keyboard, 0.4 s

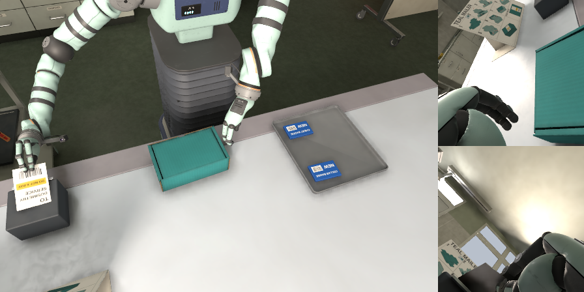R -471 662 403, 34 19 -92, 6 -98 -18, 0, tips 12 33 104, 17 40 105, 3 43 105. L 59 624 501, 5 100 -2, 46 -1 89, 36, tips 13 -15 104, 18 -64 105, 4 -64 105. Base. Camera 1541, 3 81 59, 100 -3 0

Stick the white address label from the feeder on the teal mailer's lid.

R> d33 r45 w30 i1
